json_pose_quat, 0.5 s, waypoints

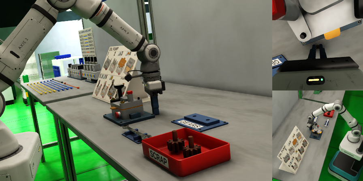R 608 169 12, 0 0 -100, 3 100 0, 12. Camera 355 -971 301, 16 97 -17, 97 -18 -13
{"arm": {"position": [0.608, 0.169, 0.012], "rotation": [0.002, -0.017, -1.000, 0.000], "gripper": 0.012}}

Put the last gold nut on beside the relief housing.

{"arm": {"position": [0.595, 0.166, 0.071], "rotation": [0.001, 0.017, -1.000, 0.000], "gripper": 0.000}}
